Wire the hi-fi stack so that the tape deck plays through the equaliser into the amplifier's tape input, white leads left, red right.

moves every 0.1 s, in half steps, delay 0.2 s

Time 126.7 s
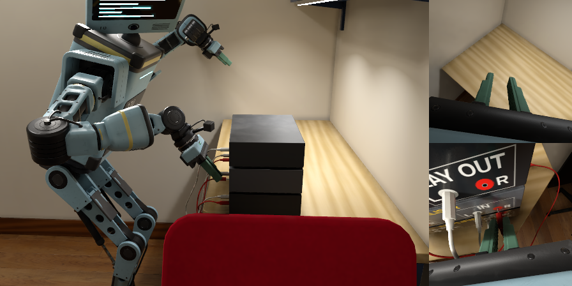C519 R503614505562578496492500400011e401572471 L515553684568567532542500409026e461523742

R517498496e513496499
R516498498e513504501
R519498497
R520498498
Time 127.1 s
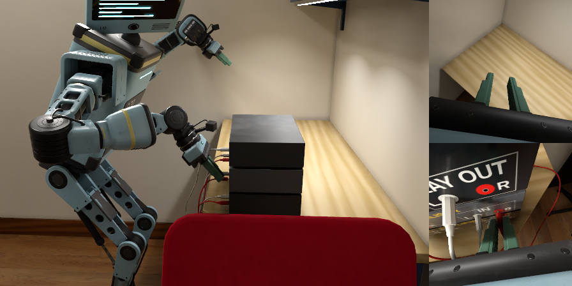C519 R504614505561579496493500400011e403571471 L515553684568567532542500409026e461523742

hold
hold
hold
R505498498
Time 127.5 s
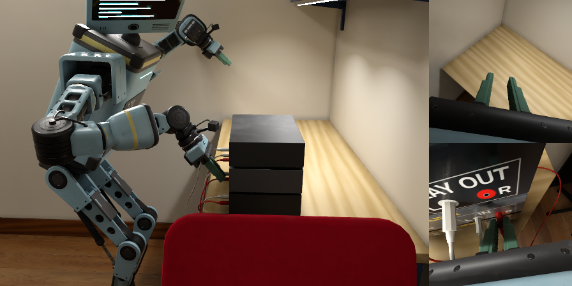C519 R505614505561579496492500400011e404572471 L515553684568567532542500409026e461523742

R498498499
R498498499
hold
R498498499
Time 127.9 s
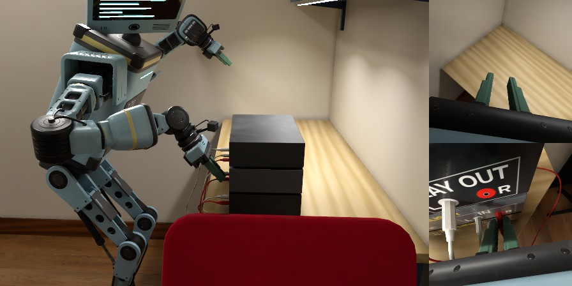C519 R505614505562578496493500400011e403571471 L515553684567567532542500409026e461523742

hold
hold
R500500500500500500500
hold
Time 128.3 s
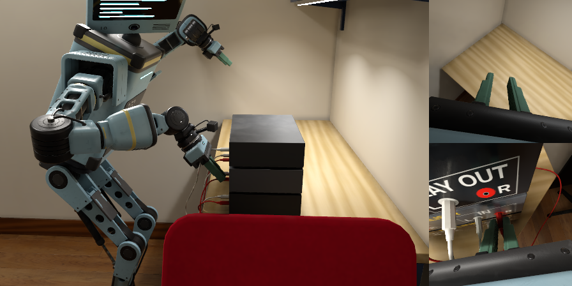C519 R505614505562578496493501400011e403571471 L515553684567567532542500409026e461523742

hold
hold
R498500499500500500515
hold
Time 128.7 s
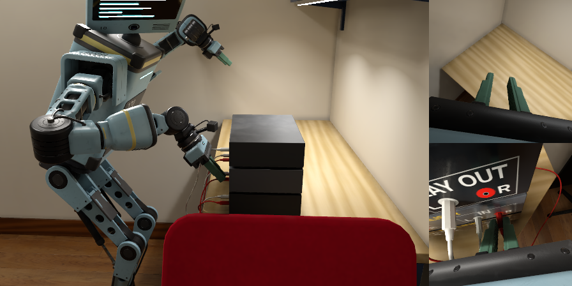C519 R505614505562578496493501400011e403571471 L515553684568567532542500409026e461523742

hold
hold
hold
R496496500
R489488500498500499500
